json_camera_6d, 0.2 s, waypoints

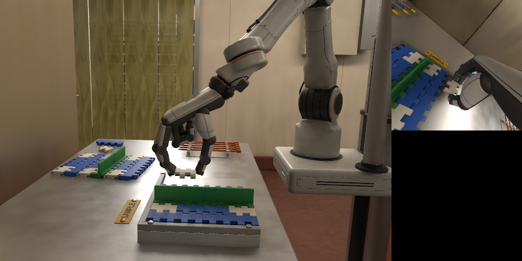R -25 86 859, -2 98 20, -100 -3 3, 44, tips 21 32 176, 34 98 178, 9 98 178, -14 60 79, -31 60 72. Base. Camera 315, 2 -98 -19
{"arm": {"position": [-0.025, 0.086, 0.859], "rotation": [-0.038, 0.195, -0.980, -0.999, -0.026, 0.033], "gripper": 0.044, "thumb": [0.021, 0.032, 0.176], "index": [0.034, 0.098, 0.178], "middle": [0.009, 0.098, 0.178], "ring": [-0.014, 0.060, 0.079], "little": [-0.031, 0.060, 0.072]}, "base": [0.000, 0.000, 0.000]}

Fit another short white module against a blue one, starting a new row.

{"arm": {"position": [-0.029, 0.096, 0.860], "rotation": [-0.050, 0.191, -0.980, -0.998, -0.034, 0.044], "gripper": 0.030, "thumb": [0.023, 0.046, 0.174], "index": [0.033, 0.090, 0.176], "middle": [0.009, 0.092, 0.176], "ring": [-0.015, 0.060, 0.079], "little": [-0.030, 0.059, 0.072]}, "base": [0.000, 0.000, 0.000]}
